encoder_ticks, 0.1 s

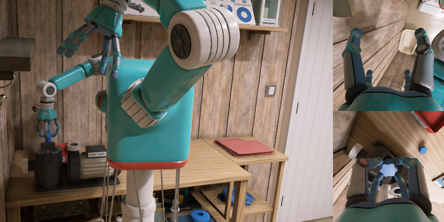R joints 49 85 -68 110 84 -70 -144, 380 -434 214, -1 -1 -100, -100 -3 1, 38, tips 0 -25 123, 26 0 123, 0 26 123, -25 0 123. L joints 46 124 26 131 -38 106 -62, 176 329 633, 40 14 -91, -43 -84 -32, 126, tips 0 73 123, 73 0 123, 0 -73 123, -73 0 123. Torso joints 657. Base. Camera 147 1075 709, -20 -95 -23, -98 19 6
2608,3016,1277,3302,3009,1255,404,38,0,-25,123,26,0,123,0,26,123,-25,0,123,2573,3459,2342,3542,1616,3250,1345,126,0,73,123,73,0,123,0,-73,123,-73,0,123,657,0,0,2048

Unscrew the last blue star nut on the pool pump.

2603,3016,1282,3302,3010,1254,649,56,0,-34,123,33,0,123,0,35,123,-33,0,123,2573,3459,2342,3541,1616,3250,1345,126,0,73,123,73,0,123,0,-73,123,-73,0,123,657,0,0,2048
